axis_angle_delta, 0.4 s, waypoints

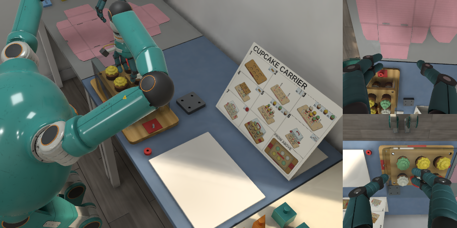R 384 -46 248, 0 1 -100, -5 100 1, 50, tips 0 -34 145, 12 33 147, -12 33 146. L 524 399 201, 0 0 -100, 100 0 0, 74, tips 0 46 145, 12 -45 146, -12 -45 146. Base. Camera 27 -941 1044, 35 59 -73, 86 -52 -1

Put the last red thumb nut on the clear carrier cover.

right position: -1.4 -9.0 -3.3; rotation: -0.01 -0.01 1.00 30.9; gripper: 4.9; thumb: 0.0 0.0 0.0; index: 0.0 0.0 0.0; middle: 0.0 -0.1 0.0
left position: 0.0 0.0 0.0; rotation: 0.18 -0.94 0.30 0.2; gripper: 7.5; thumb: 0.0 0.0 0.0; index: 0.0 0.0 0.0; middle: 0.0 0.0 0.0
base: 0.0 0.0 0.0
